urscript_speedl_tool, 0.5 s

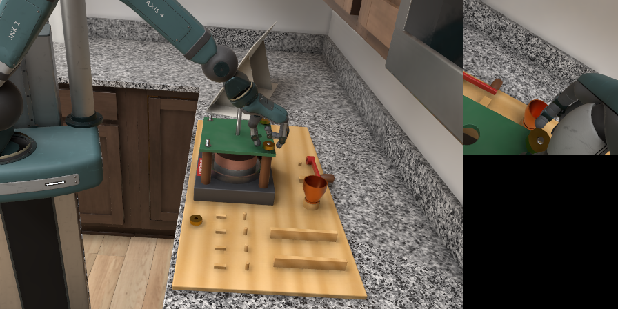R 123 470 916, 6 98 20, 99 -4 -13, 21, tips 15 21 124, 15 72 125, 7 43 73. Base. Camera 1556, 4 49 87, 100 -8 0

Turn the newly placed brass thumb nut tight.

speedl(in_tool([-0.020, 0.004, -0.008, 0.05, -0.24, -0.29]), a=5)
rq_move(199)
set_thumb([0.000, 0.000, 0.000])
set_index([0.000, 0.000, 0.000])
set_middle([0.000, 0.001, 0.002])
set_base([0.000, 0.000, 0.000])
